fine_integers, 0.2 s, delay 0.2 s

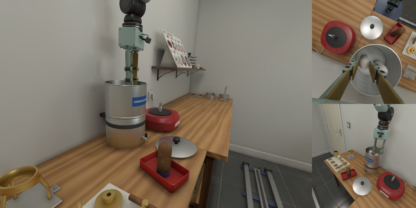R 851 -108 281, 0 0 -100, -26 97 0, 43. Camera 414 472 372, 44 -86 -25, -88 -47 6
85065,-10788,28055,4143,-31127,-36,4289

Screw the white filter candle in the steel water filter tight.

85017,-10682,27948,-6286,-30777,-39,3365
